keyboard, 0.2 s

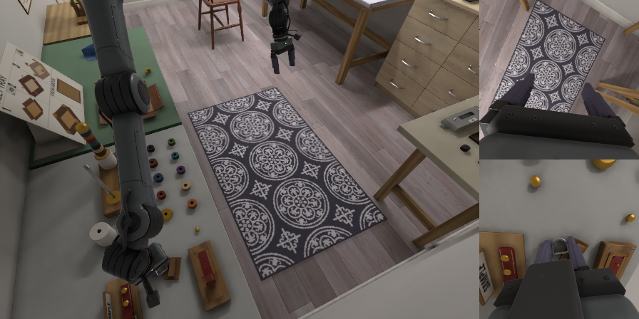R -241 724 163, 0 99 16, 77 -10 63, 35. L 203 667 1037, 22 93 -30, -78 -2 -63, 94. Camera 741, -1 80 59, 100 2 0

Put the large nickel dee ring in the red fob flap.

R> d1 r13 q9 l3 x9
